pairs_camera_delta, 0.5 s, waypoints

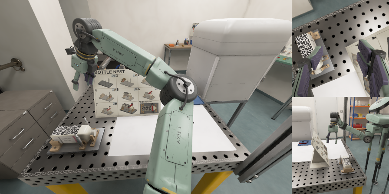R -300 -65 516, -44 65 62, 34 -52 78, 67. Base. Head 0 34. Camera 503, 0 -83 -56

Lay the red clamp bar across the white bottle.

position x=+38 y=-111 z=+33 rotation rx=-1.5 ry=+13.5 rz=+3.6 | base forward=+1 left=+0 turn_left=-0.1
